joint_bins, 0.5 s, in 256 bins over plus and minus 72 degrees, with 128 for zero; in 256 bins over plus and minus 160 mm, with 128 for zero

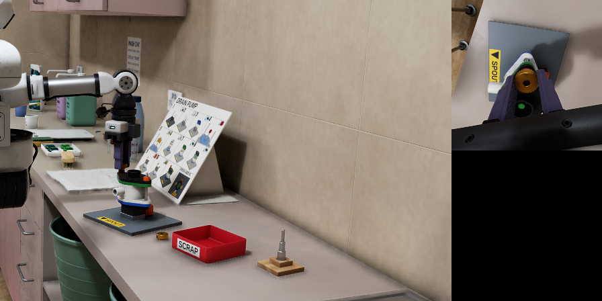R joints -91 111 78 103 66 96 -143, 621 265 1062, 0 0 -100, 80 60 0, 27. Torso joints 614. Base. Camera -60 -1390 1434, 51 84 -18, 86 -51 6

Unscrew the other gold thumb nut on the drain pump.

128 129 129 128 127 127 95 98 129 128 128 128
